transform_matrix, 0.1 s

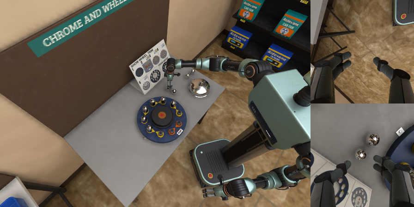R 412 -616 101, 0 0 -100, 18 98 0, 53, tips 0 -36 146, 12 34 146, -12 34 147. L 413 250 161, 35 0 -94, -91 25 -33, 52, tips 0 35 146, 12 -34 146, -12 -34 146. Base. Camera 739 216 1292, -12 -48 -87, -97 24 0
right matrix: -0.984 0.178 0.002 0.412 0.178 0.984 0.000 -0.616 -0.002 0.000 -1.000 0.101; gripper: 0.053; thumb: 0.000 -0.036 0.146; index: 0.012 0.034 0.146; middle: -0.012 0.034 0.147
left matrix: -0.235 -0.909 0.345 0.413 -0.968 0.251 0.004 0.250 -0.090 -0.333 -0.939 0.161; gripper: 0.052; thumb: 0.000 0.035 0.146; index: 0.012 -0.034 0.146; middle: -0.012 -0.034 0.146
base: 0.000 0.000 0.000

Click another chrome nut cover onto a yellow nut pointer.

right matrix: -0.984 0.178 0.002 0.412 0.178 0.984 0.000 -0.617 -0.002 0.000 -1.000 0.095; thumb: 0.000 -0.035 0.146; middle: -0.012 0.035 0.147
left matrix: -0.235 -0.909 0.346 0.413 -0.968 0.251 0.003 0.250 -0.089 -0.334 -0.938 0.161; gripper: 0.053; thumb: 0.000 0.034 0.146; index: 0.012 -0.034 0.147
